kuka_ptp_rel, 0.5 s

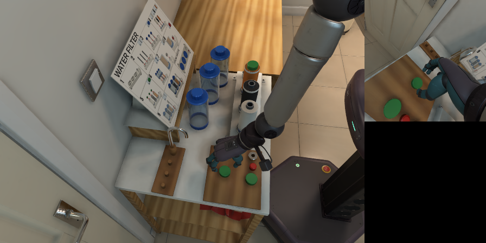R joints -16 51 7 117 17 -25 -14, 488 177 68, -1 0 -100, 97 26 0, 54, tips 15 13 124, 24 81 125, 6 81 125, -10 40 66, -21 39 60. Torso joints 800. Base. Camera 484 546 868, 19 -54 -82, -98 -20 -9

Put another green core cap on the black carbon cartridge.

PTP_REL {A1 0.07, A2 0.34, A3 0.00, A4 -0.19, A5 -0.17, A6 -0.13, A7 0.08}
GRIP(53.8)
